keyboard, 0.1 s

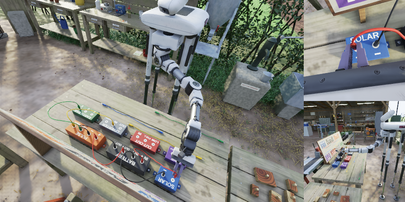R 194 744 231, -28 76 -59, -90 0 43, 12. Base. Camera 854, 7 71 71, 100 -9 0

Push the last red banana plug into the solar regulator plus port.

> x12
